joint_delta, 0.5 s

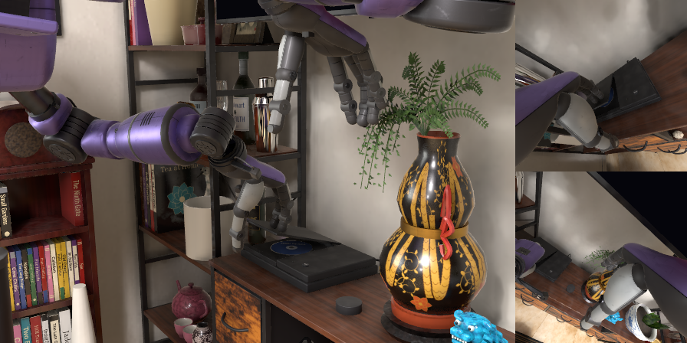R joints 82 36 -77 127 51 -98 84, 649 -137 447, 0 0 -100, 100 0 0, 168, tips 26 -18 216, 37 182 218, 7 183 219, -22 184 213, -49 181 180. L joints 40 23 -67 105 0 -100 73, 708 173 121, 5 20 -98, -96 -26 -10, 129, tips 27 -4 218, 42 -159 219, 11 -160 219, -18 -71 116, -37 -68 105. Torso joints 679. Camera -89 -1060 594, 53 82 -21, 84 -54 -1

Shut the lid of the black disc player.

R500500500499500500499500 L490490501455537518486499t500500500i500500500m500501500r500500500l501500500
